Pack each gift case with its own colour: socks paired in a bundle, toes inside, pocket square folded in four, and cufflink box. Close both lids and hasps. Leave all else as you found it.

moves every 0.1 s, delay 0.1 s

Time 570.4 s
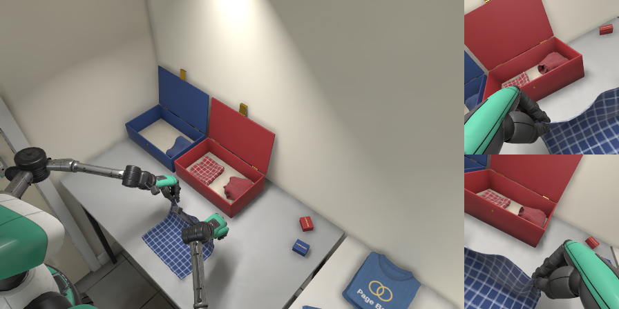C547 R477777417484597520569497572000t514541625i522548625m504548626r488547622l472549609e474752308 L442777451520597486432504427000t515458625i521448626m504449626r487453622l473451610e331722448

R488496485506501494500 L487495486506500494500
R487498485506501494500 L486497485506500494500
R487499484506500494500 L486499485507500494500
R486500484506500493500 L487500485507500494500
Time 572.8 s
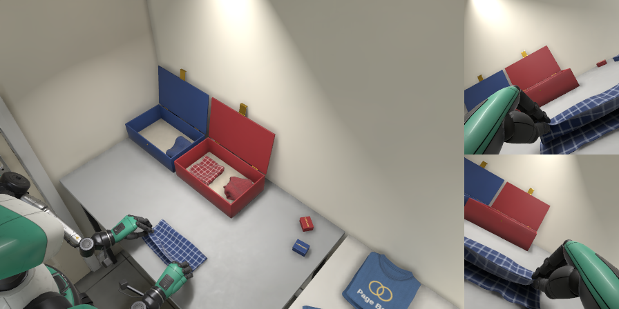C547 R454793391531573561553433552000t514541625i522548625m504548626r488547622l472549609e457761270 L419793426561573531448567447000t514458625i521448626m504450625r487453622l473451610e308742438

R498507498503500497500 L499508498503500497500
R498507498502500497500 L499507498502500498500
L499504499502500499500
hold
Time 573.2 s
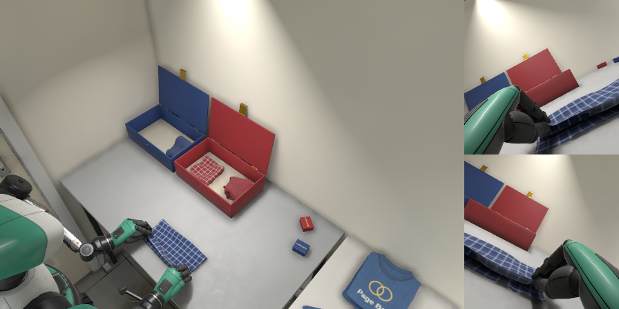C547 R453795390534569563550430550000t514541625i522548625m504548626r488547622l472549609e455763269 L419796426563570533450570450000t514458625i521448626m504450625r487453622l473451610e309744436

R500500500
hold
hold
R501497501 L501497501499500500500
R502494502500500501500 L502494503498500501500
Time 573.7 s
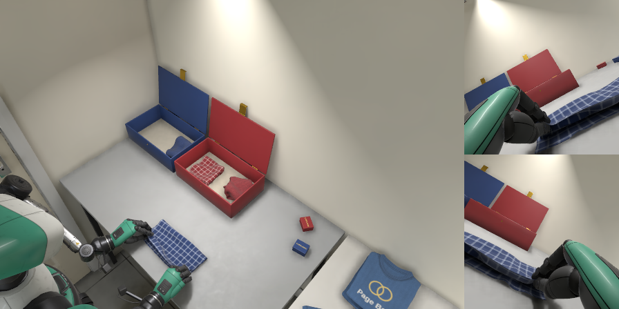C547 R453796390534569563550430550000t514541625i522548625m504548626r488547622l472549609e455763269 L418796425563569534449570450000t514458625i521448626m504450625r487453622l473451610e309744436

R504492503499500502500 L504491504498500502500
R504491504498500502500 L505489505498500502500
R505489505497500502500 L505487506498500502500
R505488505497500503500 L505487507497500503500
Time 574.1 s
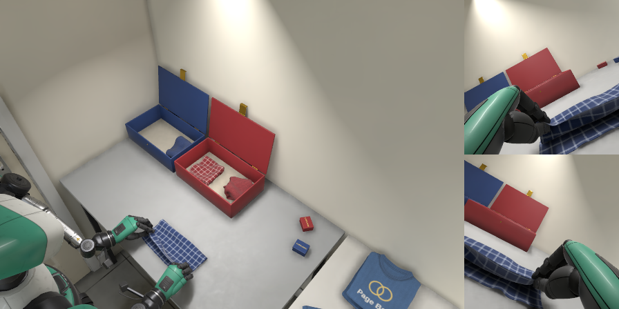C547 R455793392533571562552432551000t514541625i522548625m504548626r488547622l472549609e456762270 L420793427562572532448568448000t514458625i521448626m504450625r487453622l473451610e308743437

R506488506497500503500 L506486508497500503500e502489506
R506488507497500503500 L508486508496500503500
R507487508496500503500 L509486509496500504500
R507487508496500504500 L509486510496500504500
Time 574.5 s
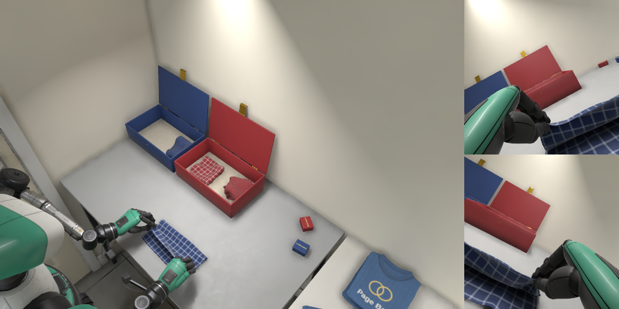C547 R457788394529575559555436554000t514541625i522548625m504548626r488547622l472549609e459761272 L423788430559576528445563445000t514458625i521448626m504450625r487453622l473451610e309739439

R508488508496500504500 L509486510496500504500
R508488509496500504500 L510487511496500504500
R508488510496500504500e511495512 L510488511496500505500
R509489510496500505500 L511489512496500505500
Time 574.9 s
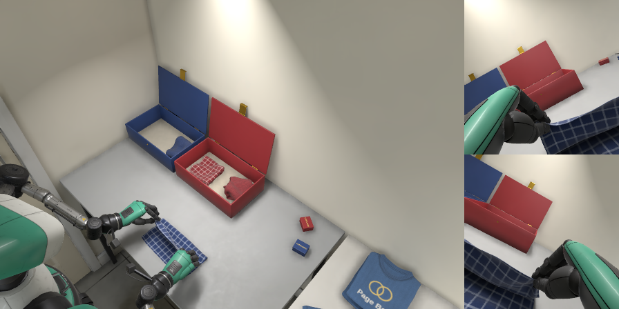C547 R460783397525580554558443558000t514541625i522548625m504548626r488547622l472549609e462761275 L427783435554581524442556441000t514458625i521448626m504450625r487453622l473451610e310735441

R510491509495500505500 L511490512495500505500
R509491509495500504500 L511491512495500504500
R509492510495500504500 L510492512496500504500
R509493509496500504500 L510493511497500504500
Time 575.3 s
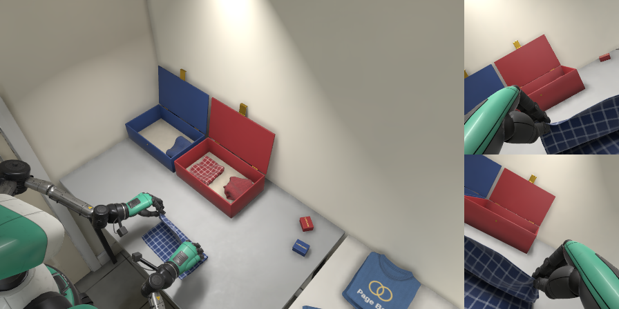C547 R464780401520585549562450561000t514541625i522548625m504548626r488547622l472549609e465759280 L431779439549585519439549438000t514458625i521448626m504450625r487453622l473451610e313732443

R508494508496500504500 L509494511497500504500
R507494507497500503500 L508495509497500503500
R506495507497500503500 L507496508497500503500e507492504
R504496505498500502500 L506497506
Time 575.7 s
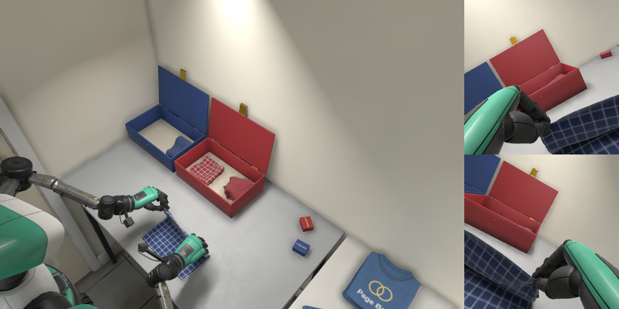C547 R467778404515588545564457563000t514541625i522548625m504548626r488547622l472549609e468758285 L434777443545588515436543436000t514458625i521448626m504450625r487453622l473451610e316730444

R502497503 L503497504499500501500
R501499501499500501500 L501499501
hold
R500500500500500500500
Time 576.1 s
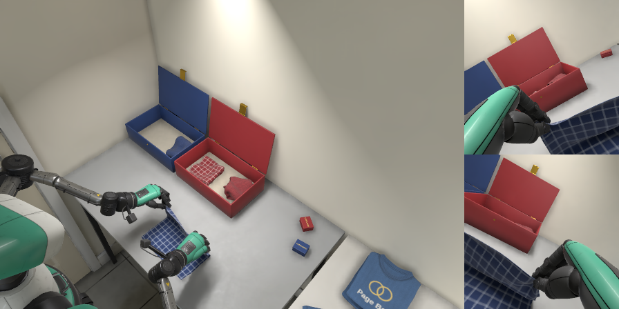C547 R467777405513589543565460564000t514541625i522548625m504548626r488547622l472549609e469758287 L436776445543589513436541435000t514458625i521448626m504450625r487453622l473451610e317728445

hold
hold
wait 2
R498500498501500499500 L498500497
R496501496 L496501495501500499500
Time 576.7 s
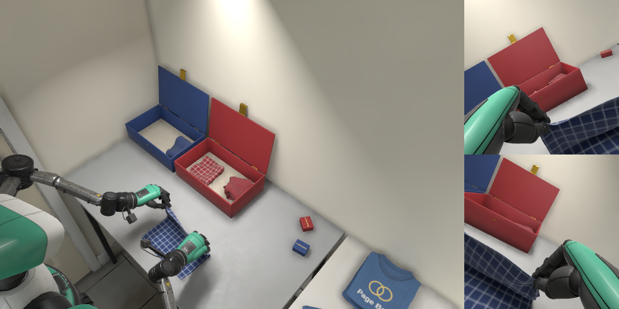C547 R467777405513589543565459564000t514541625i522548625m504548626r488547622l472549609e469758287 L436776445543589513436541435000t514458625i521448626m504450625r487453622l473451610e317728445

R494502494502500498500 L493502493502500498500
R493502493503500497500 L492503493503500498500
R492504492503500496500 L491504491503500497500
R492505491503500496500 L491505490503500497500
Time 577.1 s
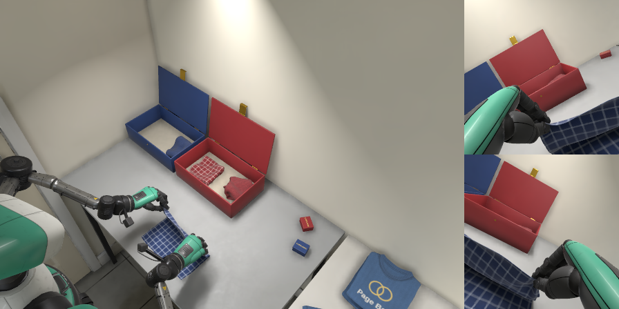C547 R466778403516588546564456563000t514541625i522548625m504548626r488547622l472549609e467758284 L433777442545588516437544436000t514458625i521448626m504450625r487453622l473451610e315729444

R491505491504500496500 L490505489504500496500
R491506491504500496500 L490505489504500496500
R491507491504500496500 L490507489504500496500
R491507491504500496500 L490508490504500496500
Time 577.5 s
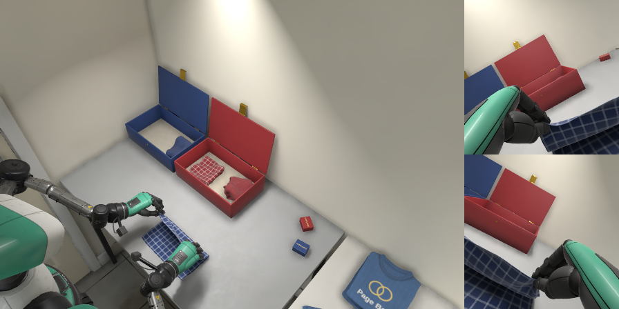C547 R462780400521584550561449561000t514541625i522548625m504548626r488547622l472549609e465759280 L430779438549585520439550439000t514458625i521448626m504450625r487453622l473451610e312732443

R491508491504500496500 L490510490504500496500
R492509491504500496500e495501490 L491510490504500495500
R493510492504500496500e495501491 L492511491504500495500
R493510493504500496500e494502492 L493511493504500496500
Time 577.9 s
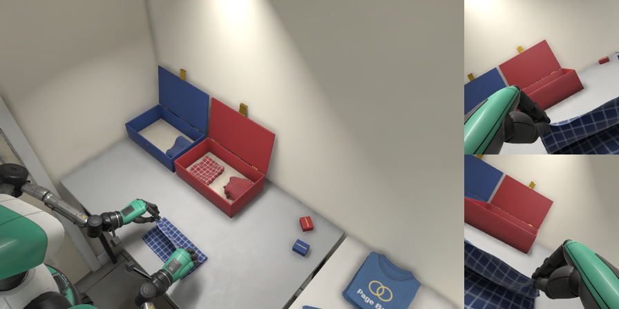C547 R459783397525580554558442558000t514541625i522548625m504548626r488547622l472549609e462760275 L426783434554580525442557442000t514458625i521448626m504450625r487453622l473451610e310735441

R494509494504501496500 L493510494504500497500
R494508494504500497500 L494509494504500497500
R495506496503500498500 L495508495503500497500
R497505497502500498500 L497507496502500497500
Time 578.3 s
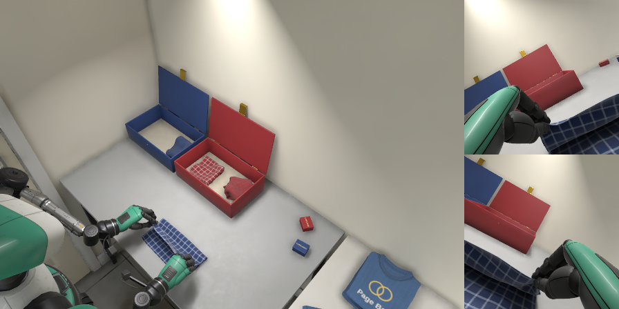C547 R456786394530575559555436554000t514541625i522548625m504548626r488547622l472549609e459761273 L423787432558576529445563445000t514458625i521448626m504450625r487453622l473451610e308738439

R499503498 L498504497
R499502499
hold
hold
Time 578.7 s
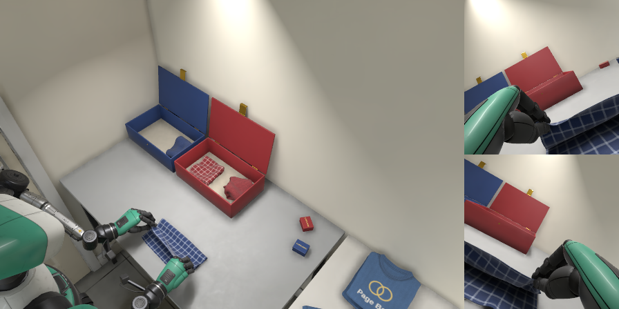C547 R456788393531574560554434553000t514541625i522548625m504548626r488547622l472549609e458762272 L422789430560574530446565447000t514458625i521448626m504450625r487453622l473451610e308740439

hold
R500499500
hold
R500500499 L499500500
R499502499 L498502498e501498501
R498504498501500499500 L496504496501500499500
R497505497 L495505495
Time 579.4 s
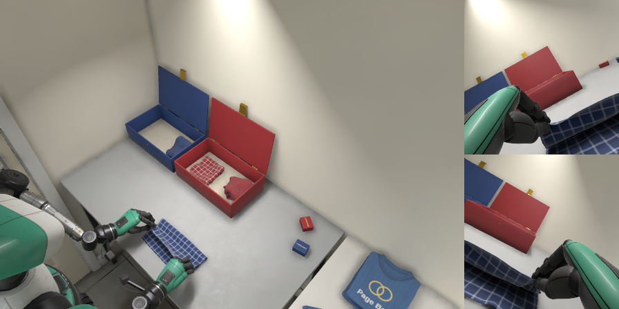C547 R455788393531574560554434553000t514541625i522548625m504548626r488547622l472549609e458762271 L422789430560574530446565447000t514458625i521448626m504450625r487453622l473451610e308739439

R497507496502500499500 L494507494502500499500
R496507496502500498500 L494507492502500499500
R496508496 L493508492502500498500
R496508496501500498500 L493508492
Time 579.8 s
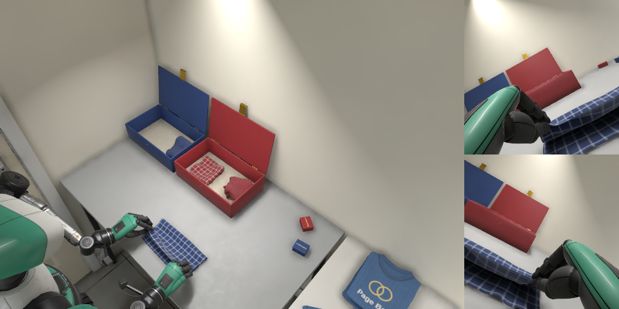C547 R454791392533572562552432552000t514541625i522548625m504548626r488547622l472549609e457762270 L419792427561572532447568448000t514458625i521448626m504450625r487453622l473451610e308741438

R497508496502500499500 L493509493501500498500
R497508496502500499500 L494508494
R498506497501500499500 L494507495501500499500
R498505498501500499500 L496505496501500499500
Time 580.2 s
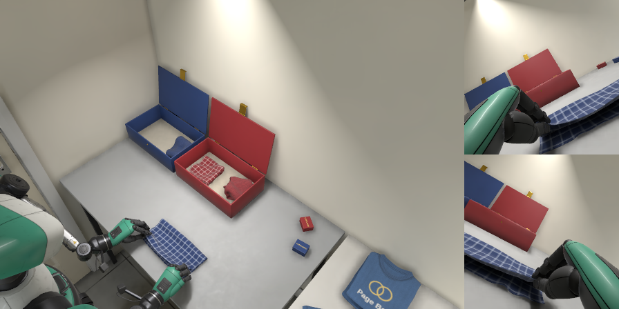C547 R453794390534570563551430550000t514541625i522548625m504548626r488547622l472549609e455763269 L417795425563570533449570449000t514458625i521448626m504450625r487453622l473451610e307743436

R498503499 L497504497501500499500
R499502499 L499502498
hold
hold
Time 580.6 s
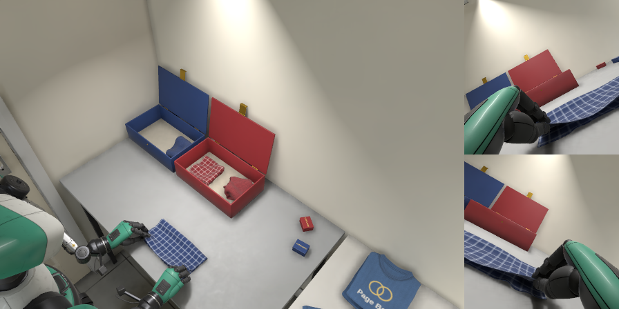C547 R452795390534569564550429550000t514541625i522548625m504548626r488547622l472549609e454763269 L416796424564569534450571450000t514458625i521448626m504450625r487453622l473451610e307744436

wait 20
Rt503522491i498492496m500494496r500501500l500501500 Lt503479492i499513495m500504497r500499500l499499500
R500499500t502511495i499500499m500502498r499507501l499505501 Lt502490496i500505498m500498499r500493500l499495500
Rt501496499i500511501m500514501r499514500l499512501 L500499500t501505499i500492501m500490500r500488501l499487500
Rt501489499i500516501m501512500r500512500l499518501 Lt500512499i500492499m500489500r500487500l499484500
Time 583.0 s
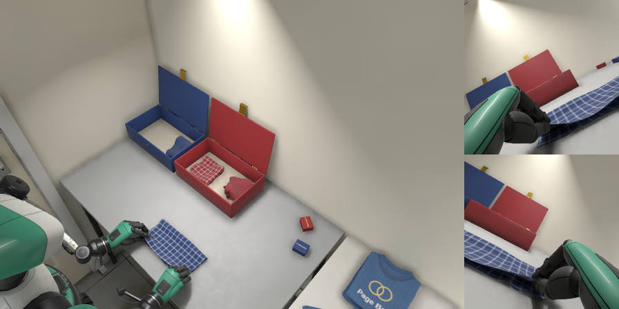C547 R452795390534569564550429550000t514540625i522548625m503550625r487551622l472552610e454763269 L416796424564569534450571450000t514459625i521448626m504448625r487449622l472448609e307744436

Rt502488500i499515500m501513500r501507499l501512499 Lt501513499i500486499m500489500r501492499l500491500
Ri499510499r501506500l501505499 Lt500510500m500494500r500493499l501494500
Rt500497500i499503500m500504500l501501499 Lt500503500i500494499
Rl500501500 Li500499500
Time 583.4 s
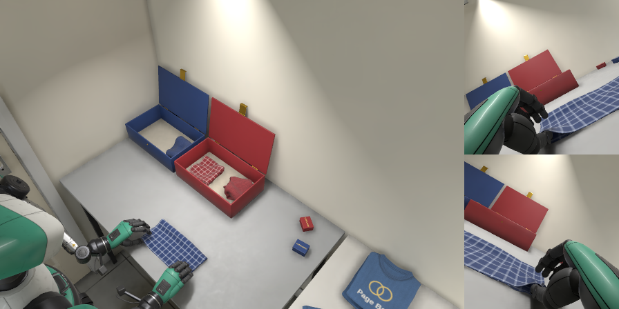C547 R452795390534569564550429550020t515529624i521565625m504565625r488563621l472566609e454763269 L416796424564569534450571450020t515471624i521436625m504436625r488437621l472434610e307744436

hold
R500499500 L500499500
R500498500
L500498500
hold
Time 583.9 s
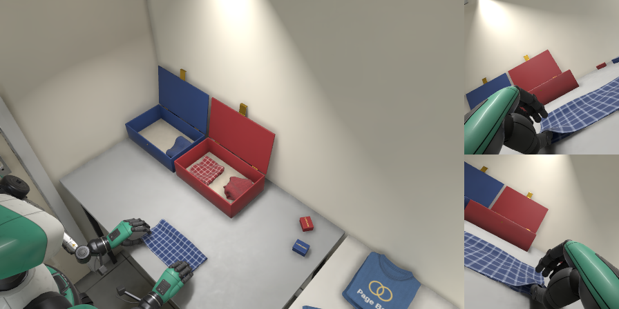C547 R452795390534569564550429550021t515529624i521565626m504565625r488565622l472567609e455763269 L416796424564569534450571450020t515471624i521436625m504435625r487435621l473433610e307744436

R500499500 L500498500
R499498499 L499498499
R498498498 L498499498
R496499496 L496500496
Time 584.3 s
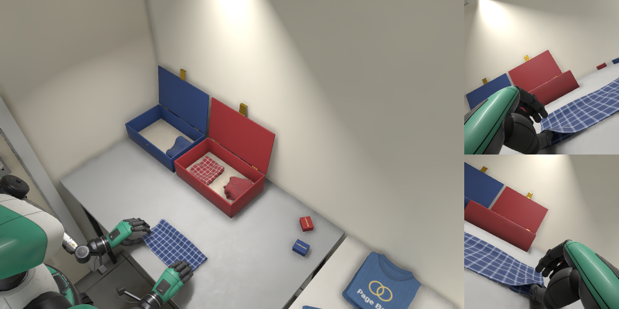C547 R452794390534569564550429550021t515529624i521565626m504565625r488565622l472567609e455763269 L416795424564569534450571450020t515471624i521436625m504435625r487435621l473433610e307744436

R495499494 L495499495
R493499493 L493499493
R492499491 L492499491
R490498490 L490498489
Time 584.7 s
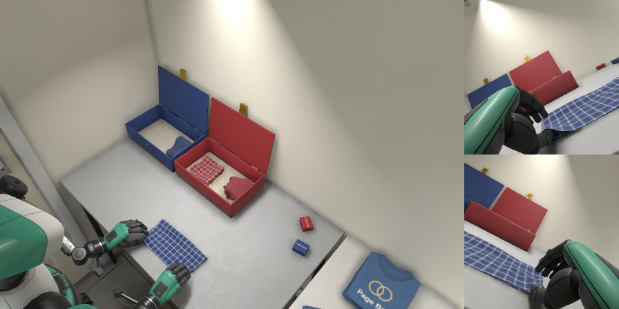C547 R450794387534569564550429550021t515529624i521565626m504565625r488565622l472567609e454762267 L413795421564569534450571450020t515471624i521436625m504435625r487435621l473433610e306744435

R490497489 L490496489e497498500
R491494489 L490495490
R492492490e503494495 L492492491
R493487492 L493488492
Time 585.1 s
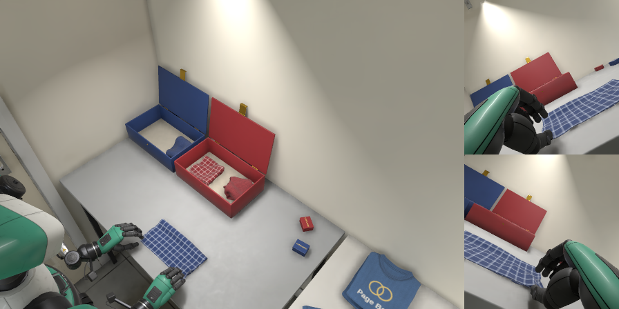C547 R446793383534569564550429550021t515529624i521565626m504565625r488565622l472567609e453761264 L409793417564569534450571450020t515471624i521436625m504435625r487435621l473433610e304743435

R495484495 L495484494
R497485497 L497485496
R499491499 L499491499
L500497500
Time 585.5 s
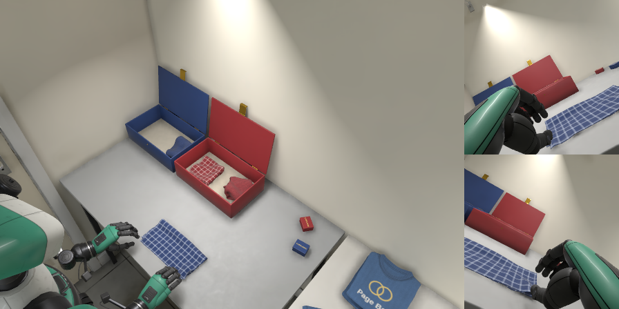C547 R444787381534569564550429550021t515529624i521565626m504565625r488565622l472567609e455759263 L408788415564569534450571450020t515471624i521436625m504435625r487435621l473433610e301741435

R500500500
hold
Rt500498500i500502500m500502500r500502500l500502500 Lt500503500i500497500m500497500r500497500l500497500
R502499500t500493500i500507500m500507500r500508500l500508500 L502498501500501501500t500508500i500492500m500492500r500491500l500492500
R505499501499500500500t500487500i500513500m500512500r500510500l500513500 L506497502499503502500t500513500i500487500m500487500r500487500l500488500
R509498502t500484500i500516500m500515500r500511500l500515500 L509495503498505504500t500516500i500484500m500485500r500485500l500484500
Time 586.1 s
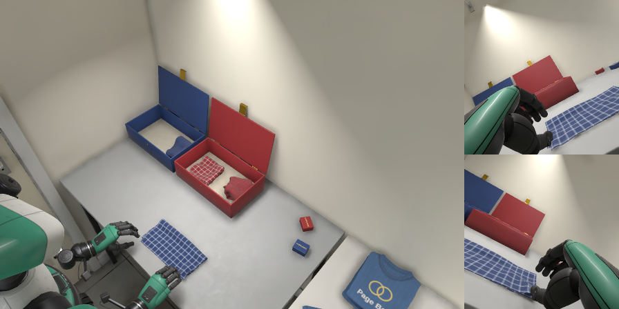C547 R444787381534569564550429550026t515527624i521567626m504567625r488568622l472570609e455759263 L408787415564570534449570450027t515474624i521432625m504432625r487432621l473430610e301741435

R510498503498500501500t500482500i500517500m500516500r500513501l501514500 L510494504498506504500t500513500i500488500m500488500r500488500
R511497503498500501500m500512500r500514500l501509499 L511492504498507505500
R512496503498500501500m500507500r500511500 L512493504498508505500t500503500
R514496502497500501500r500506499l500503499 L514492504498508506500
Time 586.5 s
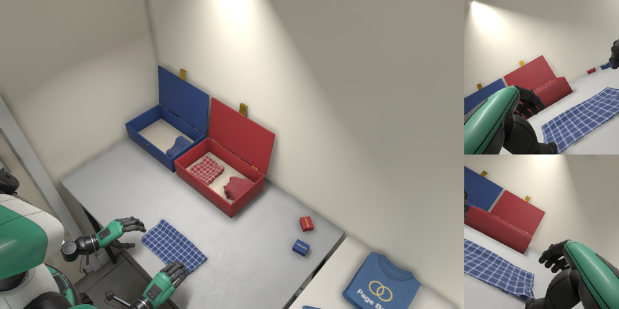C547 R448786382534571562551431551065t515507624i521587626m504586625r488584622l473589609e457757263 L412786416562574527442566453059t515490624i521416625m504416625r487416621l473414610e301737436

R515496502497500502500 L514493505498509506500
R516496503497500502500 L515493504498510507500
R517495503497500502500 L514494504498511507500
R518495502497500501500 L514495502498511507500
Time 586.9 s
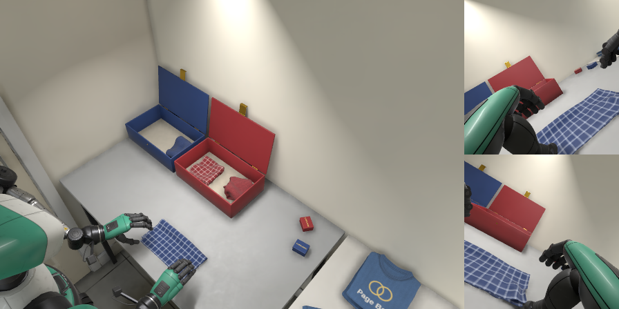C547 R454785383532574559553434554069t515504624i521589626m504589625r488590621l473591608e460754263 L417783418558580517431559459060t515491624i521416625m504416625r487415621l473414610e301733438

R518495502496500501500 L513497502499511507500
R519494502496500502500 L513498501499512507500
R520493502496500502500 L513498500499513507500
R520494501496500502500 L513499500499514508500e513485509
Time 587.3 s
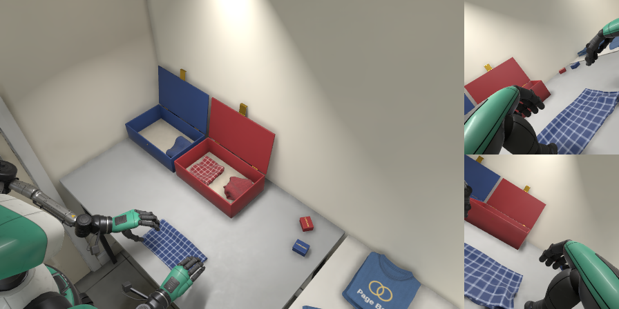C547 R461783384530578555554438557069t515504624i521589626m504589625r488590621l473592608e464749263 L423782418552585507420551469060t515491624i521416625m504416625r487415621l473414610e303729440

R520494500496500502500 L513499499500514508500
R521493500496500502500 L513499499500515508500
R521493499495500502500 L513499498500515508500
R521492499495500502500 L513499498500515508500
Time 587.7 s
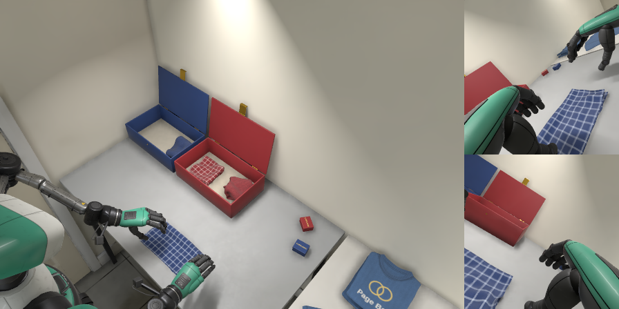C547 R470781384528581551556443561069t515504624i521589626m504589625r488590621l473592608e468743263 L428782417542591497410542486060t515491624i521416625m504416625r487415621l473414610e309723444

R520492499495500502500 L512499497501515508500
R521492498495500502500 L512499497501515508500
R520492498495500502500 L511499497502515507500
R521492497495500502500 L510500497502515507500
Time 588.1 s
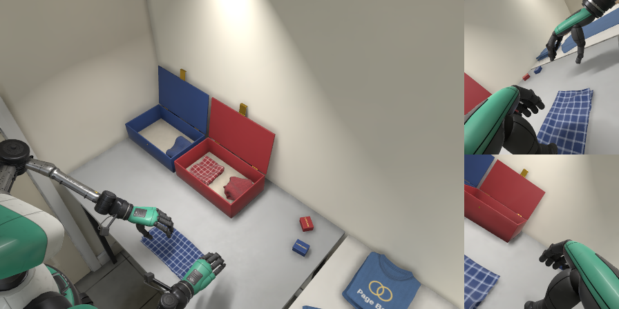C547 R478778383525586545557449565069t515504624i521589626m504589625r488590621l473592608e471737263 L432782416531594490405532506060t515491624i521416625m504416625r487415621l473414610e321711448

R520491498495500502500 L509500497503514507500
R517492498496500501500 L508500498503511506500
R513494498497500501500 L506500499502508505500
R510495498497500501500 L505499499502507503500e526477488
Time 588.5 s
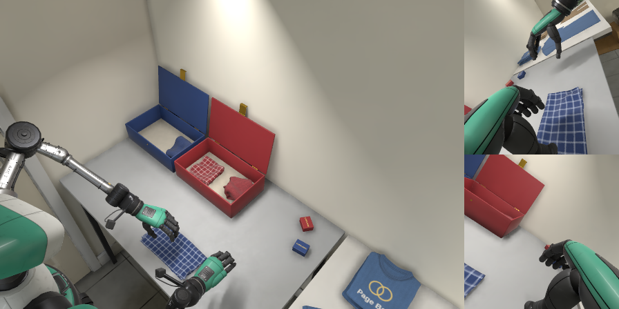C547 R486775382523589539558455568070t515504624i521589626m504589625r488590621l473592608e473731262 L436781415521597489406524525060t515491624i521416625m504416625r487415621l473414610e339690445

R510494498497499501500 L505499499502507503500e518488492
R513494497496499501500 L505503498503509504500e518496494
R516493497496500501500 L506506498504511505500e523495492
R517493496495500501500 L507508497504512505500e523499493
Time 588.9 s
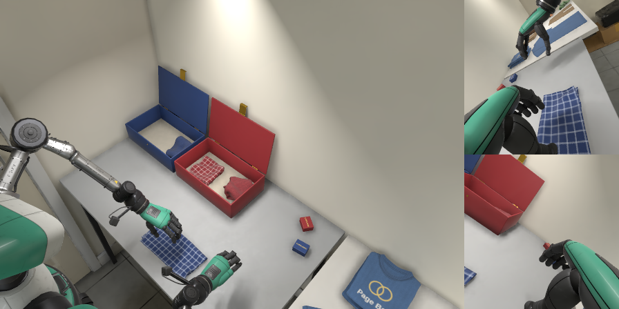C547 R490773381521591535558459570070t515504624i521589626m504589625r488590621l473592608e474728262 L438782415515598490409518536060t515491624i521416625m504416625r487415621l473414610e348683441

R517491496495499501500 L507509497504512505500
R516492496496499501500 L505511497503511504500
R514492497496499501500 L504511498503510503500
R513494496496500501500 L504511498503509503500
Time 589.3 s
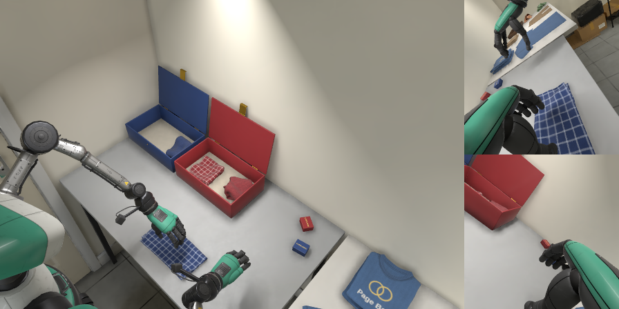C547 R497770379519594529559465573070t515504624i521589626m504589625r488590621l473592608e474725262 L440786414507600493415509552060t515491624i521416625m504416625r487415621l473414610e357682438

R512494496496500501500 L504510498504509503500e516505495
R511494496497500501500 L504509497503508503500
R510494497497499501500 L503508498503507502500
R508495497497499501500 L502508498503506501500
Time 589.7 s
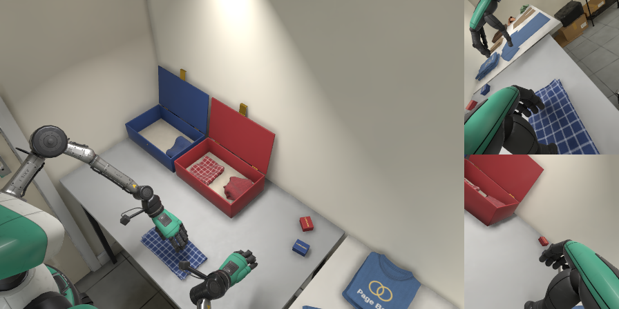C547 R502768377518595525559470575070t515504624i521589626m504589625r488590621l473592608e475723262 L442790414502600497422503562060t515491624i521416625m504416625r487415621l473414610e364684436

R507496498498500500500 L501506499502505501500
L501503499501503501500
hold
L500500500
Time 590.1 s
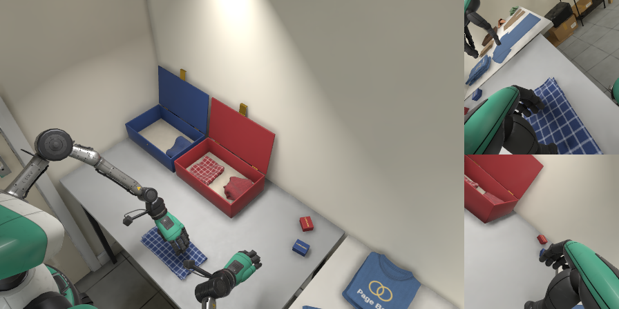C547 R505766377517596522559472576070t515504624i521589626m504589625r488590621l473592608e475723262 L442793413500600500426500568060t515491624i521416625m504416625r487415621l473414610e367686435

hold
hold
L500501500
L499502501
L499504501
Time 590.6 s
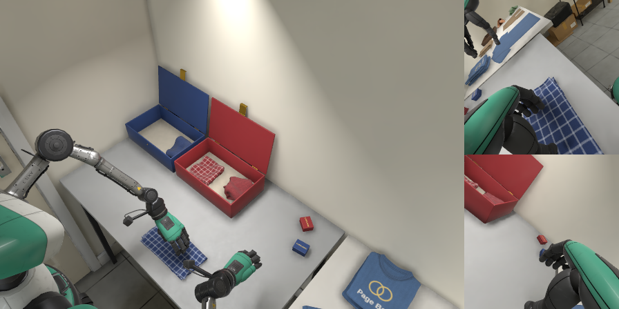C547 R505766377517596522559472576070t515504624i521589626m504589625r488590621l473592608e475723262 L442793413500600500426500568060t515491624i521416625m504416625r487415621l473414610e367686435

L499505502
L499507502
L499507502
L498506501
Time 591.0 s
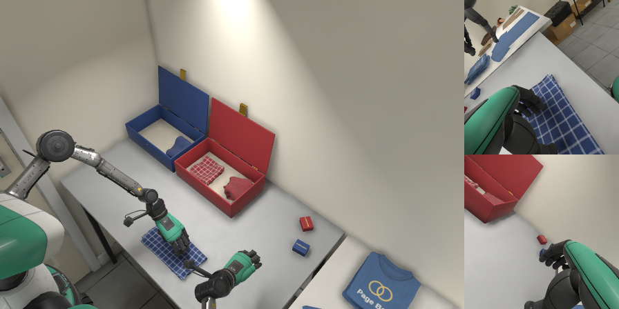C547 R505766377517596522559472576070t515504624i521589626m504589625r488590621l473592608e475723262 L442795414500600500426500568060t515491624i521416625m504416625r487415621l473414610e367687435

L499504501
L499503501
hold
hold
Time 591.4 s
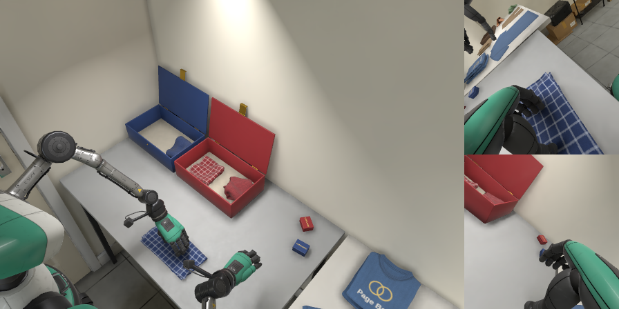C547 R505766377517596522559472576070t515504624i521589626m504589625r488590621l473592608e475723262 L441797414500600500426500568060t515491624i521416625m504416625r487415621l473414610e367689436

hold
L500501500
L500502500
L500503500
L500503500
L500503499
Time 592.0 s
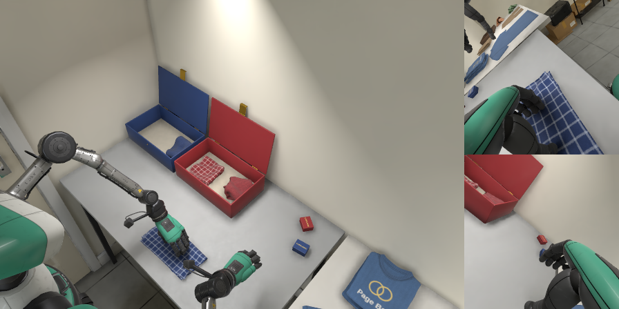C547 R505766377517596522559472576070t515504624i521589626m504589625r488590621l473592608e475723262 L441798415500600500426500568060t515491624i521416625m504416625r487415621l473414610e367690436

L500503499
L500503500
L499503500
hold
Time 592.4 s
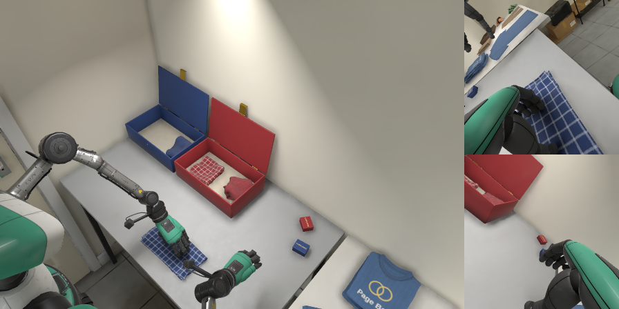C547 R504766377517596522559472576070t515504624i521589626m504589625r488590621l473592608e475723262 L442799414500600500426500568060t515491624i521416625m504416625r487415621l473414610e368691436

Li500499501m500499501
hold
hold
hold
hold
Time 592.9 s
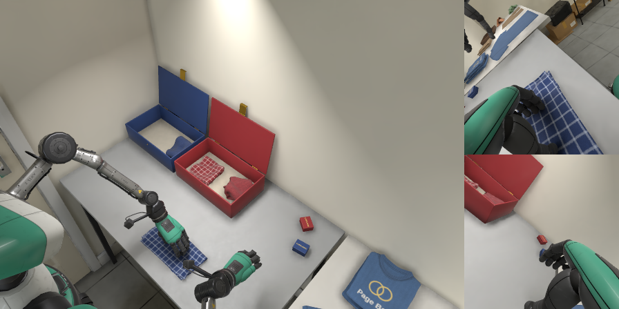C547 R504766377517596522559472576070t515504624i521589626m504589625r488590621l473592608e475723262 L441799414501600500426500568060t515491624i521416626m504416625r487415621l473414610e367691436

L499503500500500500500
hold
L499503500499500500500
L499503500499500500500i500499499m499499500
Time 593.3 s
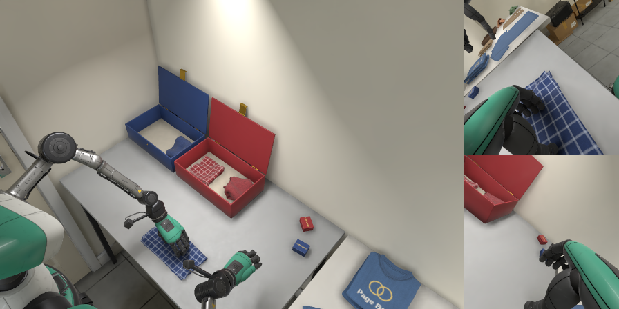C547 R504766377517596522559472576070t515504624i521589626m504589625r488590621l473592608e475723262 L441799414501600500426501568060t515491624i521416626m504416625r487415621l473414610e367691437

Lt501499501
L499504500499500499500
L499503500
R500500500 Li500501501m501501500
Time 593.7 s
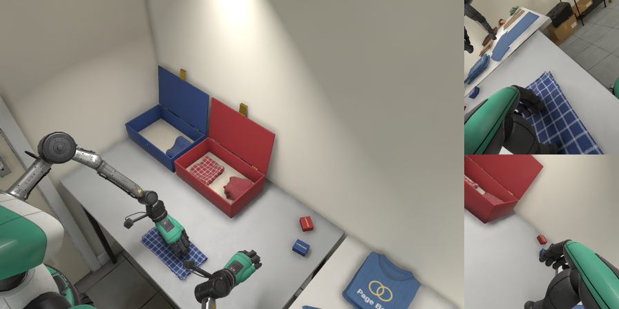C547 R504766376517596522559472576070t515504624i521589626m504589625r488590621l473592608e475723262 L442799414502600499426502568061t515492625i521415625m503415625r487415621l473414610e366691437

Li500501500
hold
Lt500497500i500502500r500505500l500504500
Lt500492499i500504500m500502499r500506500l500506500
Lt500493499
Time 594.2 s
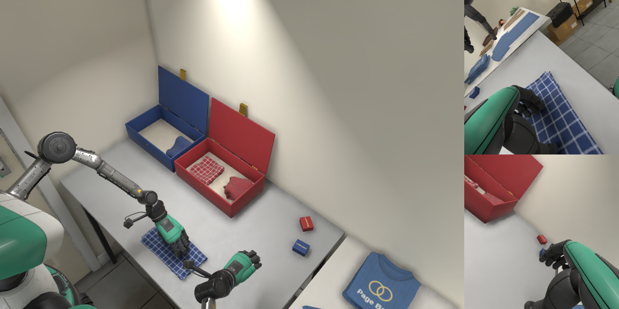C547 R504766376517596522559472576070t515504624i521589626m504589625r488590621l473592608e475723262 L441799414502600499426502568059t515491625i521417625m504416625r487418621l473416610e366691437

Lm500502500r500503500l500503499
Lt501497500i500502500m500502500r500504500l500503500
Lm500502500r500504500
Lm500502500l500502500
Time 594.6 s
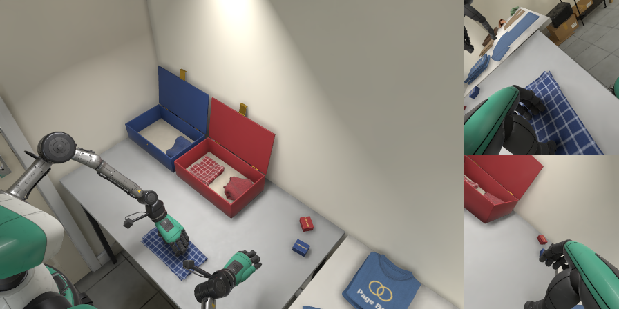C547 R504766376517596522559472576070t515504624i521589626m504589625r488590621l473592608e475723262 L441799415502600499426502568053t514487624i521421625m504419625r487423621l473421609e366692437

Lt501498500r500502500l500502500
L500503499500500501500
Lm500501500
Lr500501500
L499503500
